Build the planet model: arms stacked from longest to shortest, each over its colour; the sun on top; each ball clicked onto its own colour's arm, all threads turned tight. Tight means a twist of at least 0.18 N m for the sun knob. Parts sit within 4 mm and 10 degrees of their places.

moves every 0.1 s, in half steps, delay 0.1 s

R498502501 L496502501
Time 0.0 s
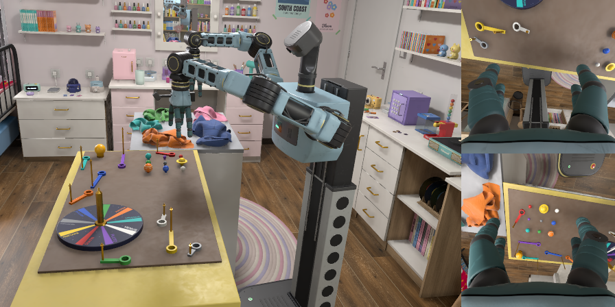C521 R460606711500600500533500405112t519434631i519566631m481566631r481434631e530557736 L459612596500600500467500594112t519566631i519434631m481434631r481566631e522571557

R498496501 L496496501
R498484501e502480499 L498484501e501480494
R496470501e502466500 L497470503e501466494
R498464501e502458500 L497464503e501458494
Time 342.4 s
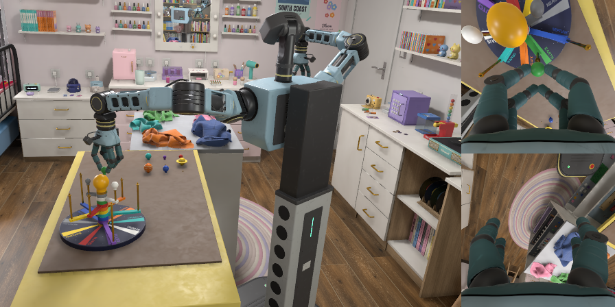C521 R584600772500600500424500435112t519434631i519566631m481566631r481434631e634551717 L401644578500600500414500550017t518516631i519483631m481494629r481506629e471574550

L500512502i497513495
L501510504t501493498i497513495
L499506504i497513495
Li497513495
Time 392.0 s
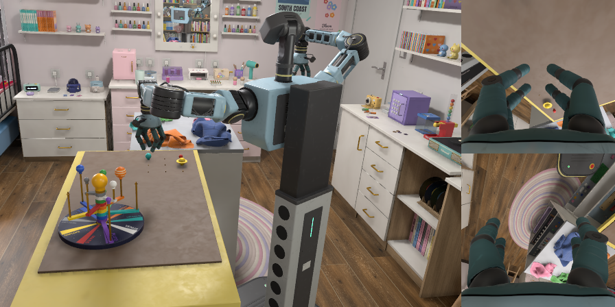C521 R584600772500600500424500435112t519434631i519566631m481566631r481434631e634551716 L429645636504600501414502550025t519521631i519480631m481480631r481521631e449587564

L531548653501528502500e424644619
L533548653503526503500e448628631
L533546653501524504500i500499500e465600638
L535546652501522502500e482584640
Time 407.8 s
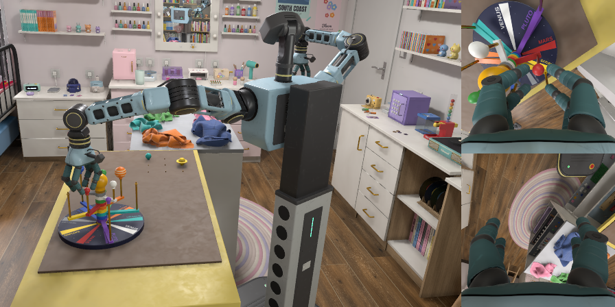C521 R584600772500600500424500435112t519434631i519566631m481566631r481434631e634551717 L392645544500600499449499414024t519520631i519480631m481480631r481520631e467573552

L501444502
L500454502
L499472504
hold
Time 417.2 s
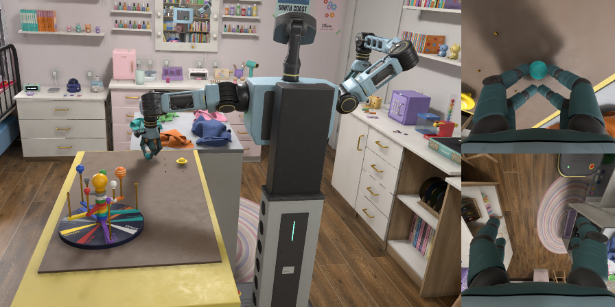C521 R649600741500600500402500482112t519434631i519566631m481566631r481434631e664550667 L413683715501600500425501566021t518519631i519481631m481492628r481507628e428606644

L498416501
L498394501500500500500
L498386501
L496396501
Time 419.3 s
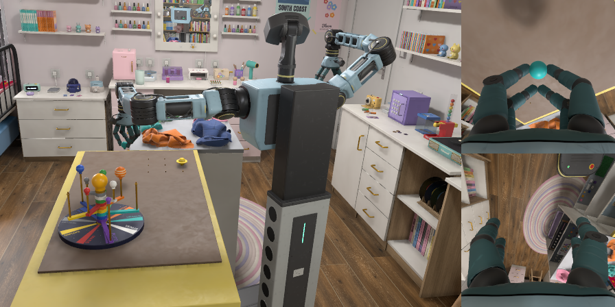C521 R611599756500600500412501452112t519434631i519566631m481566631r481434631e649551691 L394655658501600500408501539021t518519631i519481631m481492627r481507628e432599592

Li498513496 B488503577
Li498513496 B489502572
Li498513496 B489502566
Li497513496 B490502558
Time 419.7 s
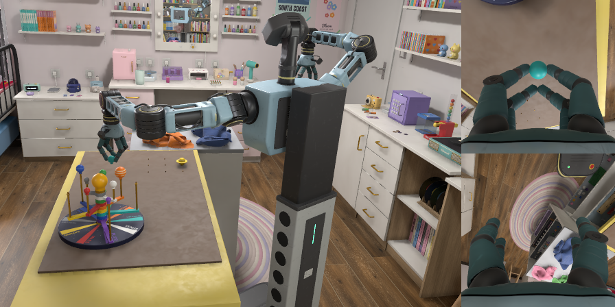C521 R583600761500600500425500434112t519434631i519566631m481566631r481434631e634551706 L393654618501600500402500519021t518519631i519481631m481492627r481507628e443599562

Li497513496 B492502548
Li497513496 B494501536
Li497513496 B496501524
Li497513496 B498500511
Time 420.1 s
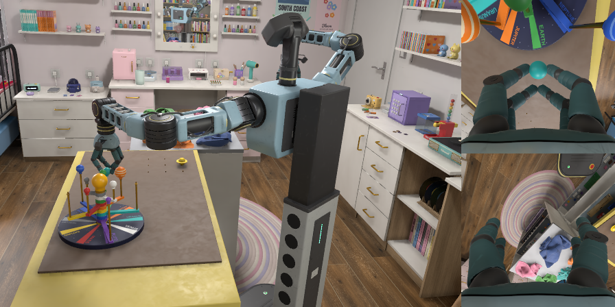C521 R569600760500600500433500426112t519434631i519566631m481566631r481434631e625551711 L396654596500600501400500507021t518519631i519481631m481492627r481507628e452599546

Lt501492498i497513495
Li497513495
Li497513495
Li497513496
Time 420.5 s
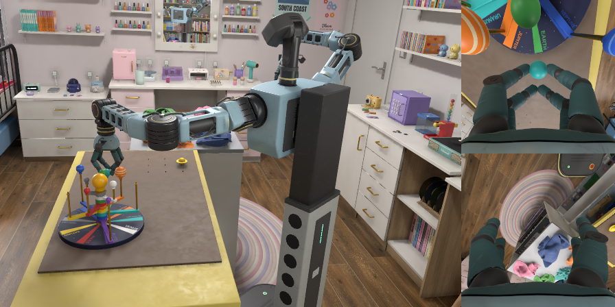C521 R568600760500600500433500426112t519434631i519566631m481566631r481434631e625551711 L396654596500600500400500507021t519519631i519482631m481492627r481507628e453599546

Li497512496
Li497512496
Li497513496
Li497513496
Li497513496
Li497513496
Li497513496
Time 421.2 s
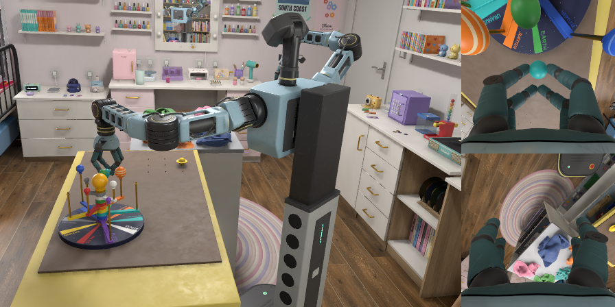C521 R568600760500600500433500426112t519434631i519566631m481566631r481434631e625551711 L396654596500600500400500507021t519519631i519481631m481492627r481507628e453599546

Li497513496
L504488499i497513495
L512472495500502500500i497513495
L526446486i497513495
L541426476500504500500i497513496
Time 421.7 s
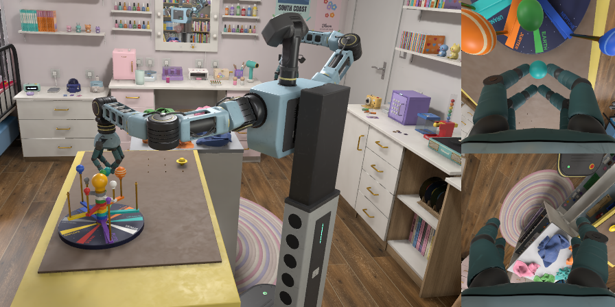C521 R568600760500600500433500426112t519434631i519566631m481566631r481434631e625551711 L398650594500600501400500507021t519519631i519481631m481492627r481507628e454597544

L559414464500506500500i497513496
L574414453498508500500i497513496
L589436444498510500500i497513496
L599466437499512498500i497513496
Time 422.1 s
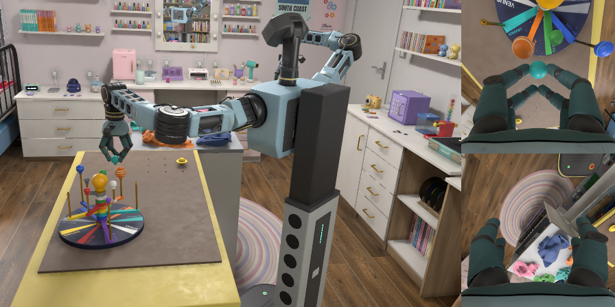C521 R568600760500600500433500426112t519434631i519566631m481566631r481434631e625551711 L410635586499600500401499512021t519519631i519481631m481492627r481507628e464588534

L597506436500512498500i497513496e610440442
L589534444500510498500i497513496e605456453
L566544459i497513495
L544542474501504496500i497513495
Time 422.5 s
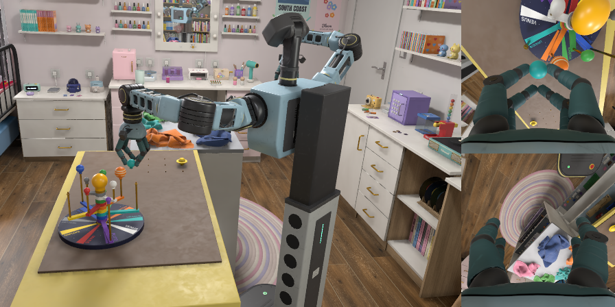C521 R569600760500600500433500426112t519434631i519566631m481566631r481434631e625551711 L426638576499600500402498518021t519519631i519481631m481492627r481507628e482579525

L522528487i497513495
L511516497499502498500i497513496
L504506501i497513496
Li498513496
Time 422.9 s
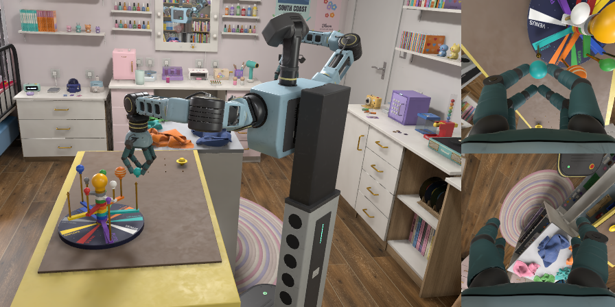C521 R568600760500600500433500426112t519434631i519566631m481566631r481434631e625551711 L429642574500600500402500519021t519519631i519481631m481492627r481507628e485578524

Li498513496
Li498513496
Li498513496
Li498513495
Li498513495
Li498513495
Li498513496
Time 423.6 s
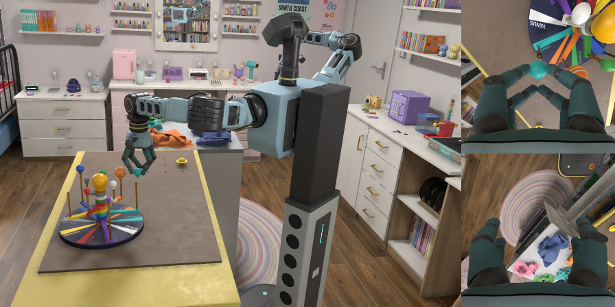C521 R568600760500600500433500426112t519434631i519566631m481566631r481434631e625551711 L429642574500600500402500519021t519519631i519481631m481492627r481507628e485578524

Li498513496
Li498513496
Li498513496
Li498513496
Li498513496
L502498507i498513495
Li498513495
Li498513495
Li498513496
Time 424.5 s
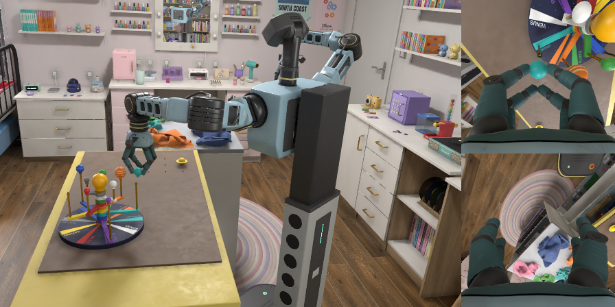C521 R568600760500600500433500426112t519434631i519566631m481566631r481434631e625551711 L429642574500600500402500519021t519519631i519481631m481492627r481507628e485578524

Li498513496
Li498513496
Li498513496
L497506497i498513496
L494512490i498513496
L493516488i498513495
L492518490i498513495
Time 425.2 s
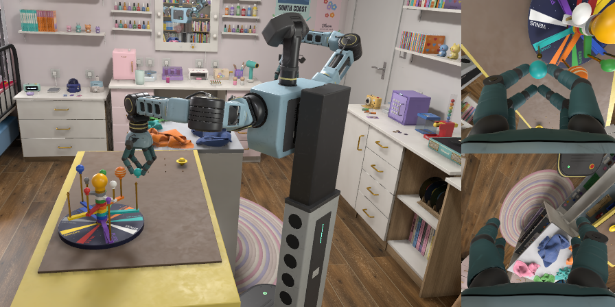C521 R568600760500600500433500426112t519434631i519566631m481566631r481434631e625551711 L429643573500600500402500519021t519519631i519481631m481492627r481507628e485577524

L495516495i498513495
L496516499i498513496
L500512502i498513496
Li498513496
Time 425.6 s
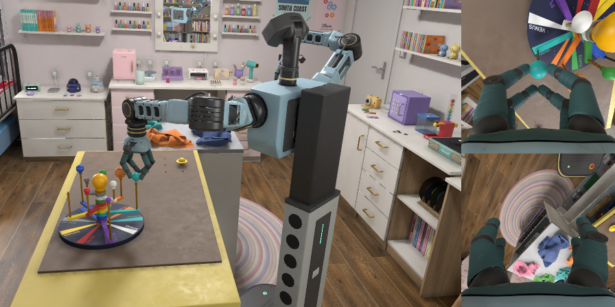C521 R568600760500600500433500426112t519434631i519566631m481566631r481434631e625551711 L428646571500600500402500519021t519519631i519481631m481492627r481507628e485577524

Li498513496
Li498513496
Li498513496
Lt499490497i498516494m500503499r500497499
L499502504t499480492i499530485m500517491r500484491
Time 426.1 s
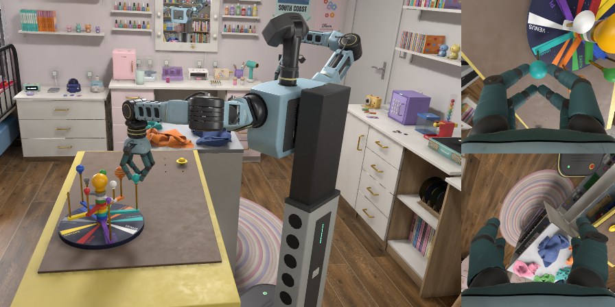C521 R568600760500600500433500426112t519434631i519566631m481566631r481434631e625551711 L428646571500600500402500519021t519518631i519481631m481492627r481507628e485577524

L499504504t500470484i499543471m500530479r500471478
L499510504t500467480i499547464m500533473r500468473
L499518504t500467480i499548463r500467473
L499522504i499548462m500532473
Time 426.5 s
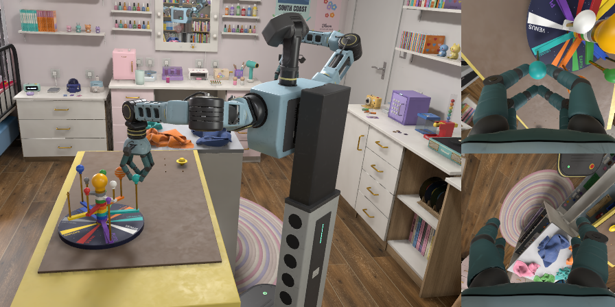C521 R568600760500600500433500426112t519434631i519566631m481566631r481434631e625551711 L428647571500600500402500519018t519516630i519482631m481495626r481505626e484577524

L501528504t500468481i499548463r500468473
L499528504t500468482i499548463
L499528504t500467481i500547464
L498528501
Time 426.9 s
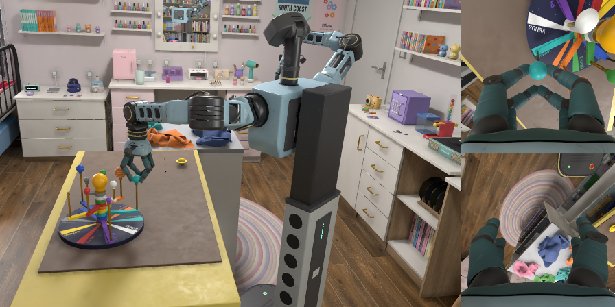C521 R569600760500600500433500426112t519434631i519566631m481566631r481434631e625551712 L428648571499600499402499519018t519517630i519482630m481495626r481504626e484577524

hold
L498520501
L499510504
L499500504
L499494504
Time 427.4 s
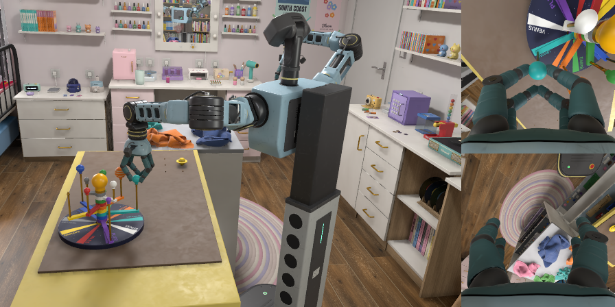C521 R568600760500600500433500426112t519434631i519566631m481566631r481434631e625551712 L428648571500600499402500519018t519516630i519482630m481495626r481504626e484577524

L499492504
L501494504
hold
hold
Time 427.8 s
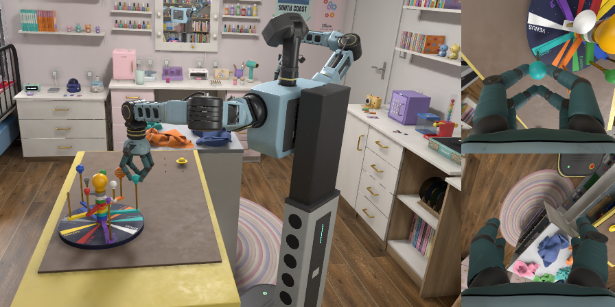C521 R568600760500600500433500426112t519434631i519566631m481566631r481434631e625551711 L428647571500600500402500519019t519517630i519482631m481495626r481504626e484577524

hold
L501500504
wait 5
Lm500531473r500469473
Lm500530473r500470473
Lt500472486i500541474m500525480r500475480
Lt500489496i500518493m500509494r500491494
Lt500501500i500499500m500496500r500504500
Lt500503500i500497500m500493501r500507501
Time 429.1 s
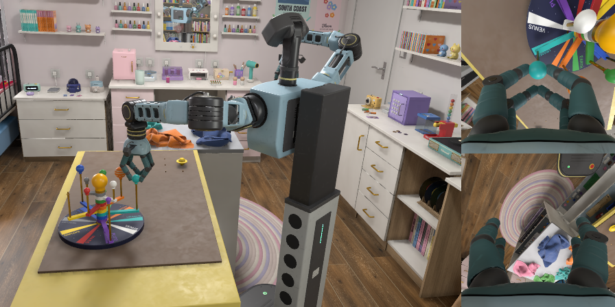C521 R568600760500600500433500426112t519434631i519566631m481566631r481434631e625551711 L428647571500600500402500519021t519518630i519481631m481494626r481506626e484577524

Lt500504500i500495500m500492501r500508501
Lt500506500i500494500m500486503r500514503
Lt500506500i500496500m500487503r500514503
Lt500502500i500499500m500489503r500511503
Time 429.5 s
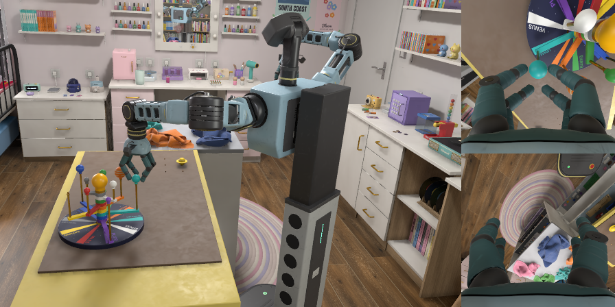C521 R568600760500600500433500426112t519434631i519566631m481566631r481434631e625551711 L428647571500600500402500519033t519525630i519475631m481481629r481519629e484577524

Lr500507502
hold
Lt500500501m500498501
hold
L499498504
L499480504
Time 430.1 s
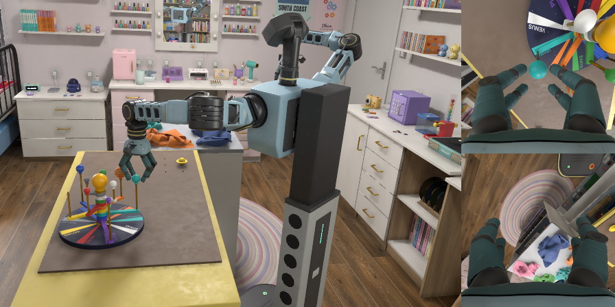C521 R568600760500600500433500426112t519434631i519566631m481566631r481434631e625551711 L428647571500600500402500519033t519525631i519475631m481475631r481525631e484577524

L501456504m500501500r500499500
L501430511500502500500
L505414522500504500500
L507432551500510500500
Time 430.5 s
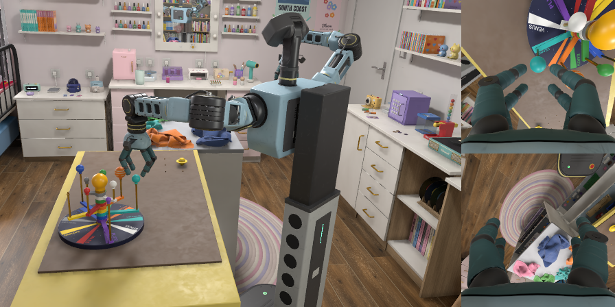C521 R568600760500600500433500426112t519434631i519566631m481566631r481434631e625551711 L428639572500600500402500520033t519525631i519475631m481475631r481525631e485576524

L512464582499518498500m500501500
L516504614499526498500
L519530633500530498500
L523542644502534500500
